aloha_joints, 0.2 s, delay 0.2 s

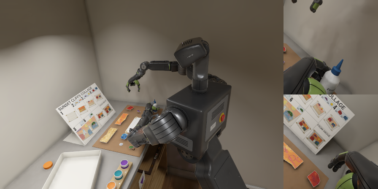R joints 98 30 -98 57 104 -53 -10, 677 -176 187, 1 0 -100, 82 57 1, 62, tips 15 8 124, 24 85 125, 6 85 125, -10 40 66, -21 39 60. L joints 49 -5 -76 57 -16 -4 132, 528 -269 43, -6 -93 -37, -98 13 -17, 39, tips 15 -20 124, 21 -75 126, 4 -74 125, -12 -74 122, -27 -76 109. Torso joints 453. Base. Camera -307 643 769, 66 -61 -44, -70 -70 -9
[0.855, -0.087, -1.321, 0.988, -0.285, -0.065, 2.301, 0.41, 0.015, -0.020, 0.124, 0.021, -0.075, 0.126, 0.004, -0.074, 0.125, -0.012, -0.074, 0.122, -0.027, -0.076, 0.109, 1.703, 0.520, -1.717, 0.990, 1.819, -0.920, -0.183, 0.64, 0.015, 0.008, 0.124, 0.024, 0.085, 0.125, 0.006, 0.085, 0.125, -0.010, 0.040, 0.066, -0.021, 0.039, 0.060, 0.453, 0.000, 0.000, 0.000]

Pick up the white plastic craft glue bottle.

[0.839, -0.124, -1.299, 0.943, -0.301, -0.052, 2.282, 0.36, 0.015, -0.022, 0.124, 0.021, -0.072, 0.125, 0.004, -0.073, 0.125, -0.012, -0.073, 0.122, -0.027, -0.074, 0.109, 1.703, 0.519, -1.717, 0.989, 1.819, -0.920, -0.183, 0.65, 0.015, 0.008, 0.124, 0.023, 0.086, 0.125, 0.006, 0.085, 0.125, -0.010, 0.040, 0.067, -0.021, 0.040, 0.060, 0.453, 0.000, 0.000, 0.000]
